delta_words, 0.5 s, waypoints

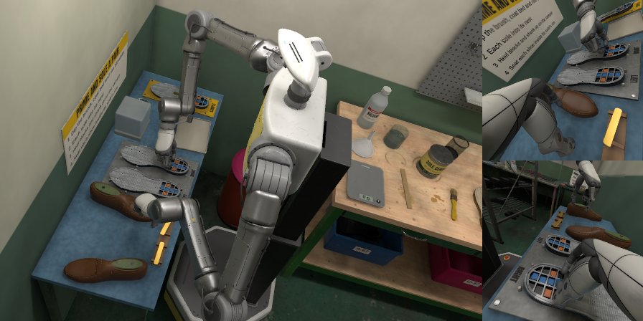R 45 1403 1081, 31 95 -6, -30 4 -95, 6, tips 17 35 122, 19 67 123, 7 47 80, -10 44 71. L -17 1335 775, 1 100 0, 63 -1 -77, 45, tips 12 -9 132, 16 -93 134, 7 -47 80, -11 -43 71. Base. Camera 1439, 18 76 62, 97 -24 0

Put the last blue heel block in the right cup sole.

R left 1 down 12 open 1t500500500i500500500m500500500r500500499 L right 0t500500500i500500500m500500500r500500500 B500500500
